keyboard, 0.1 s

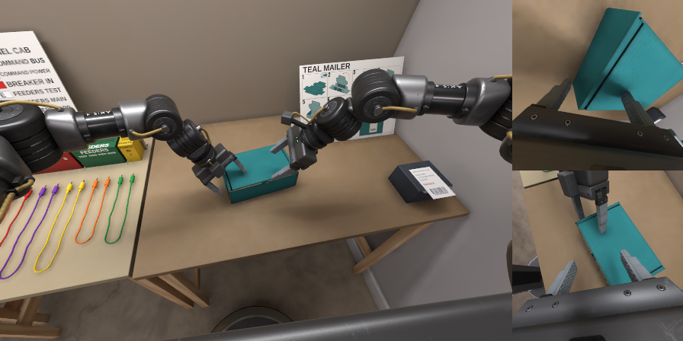R 57 451 402, -60 79 10, -2 -13 99, 80. L -80 538 404, 45 89 4, 74 -40 54, 93. Base. Camera 610, 0 77 64, 100 0 0

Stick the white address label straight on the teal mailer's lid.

R> d8 f1 s1 k1 e3 j2 x3 L> f1 x1
